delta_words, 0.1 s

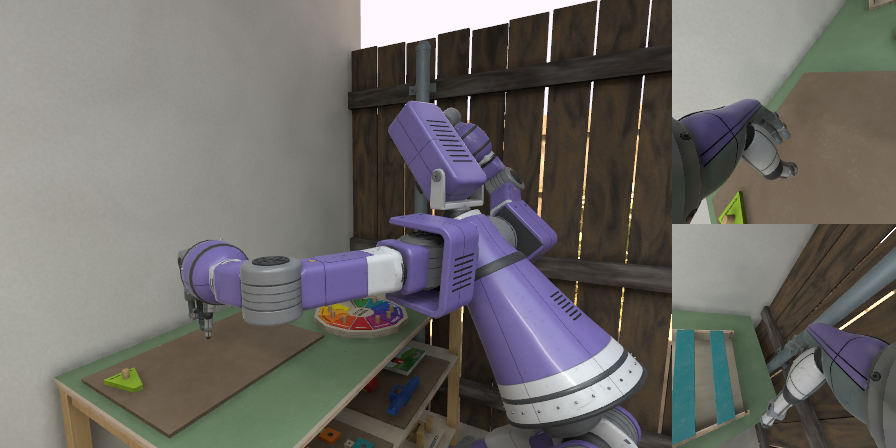R 350 33 1416, 0 100 0, -21 0 98, 96, tips 15 -12 123, 21 106 124, 4 106 125, -13 107 122. L -324 381 876, 1 100 1, 43 1 -90, 38, tips 14 -20 125, 24 -73 125, 6 -73 125, -10 -40 66. Base. Camera 469, 0 14 99, 100 2 0

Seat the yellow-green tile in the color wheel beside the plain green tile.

R right 0t500500500i500500500m500500500r500500500 L left 51 near 35 ccw 6 open 1t500500500i500500500m500500500r500500500 B500500500
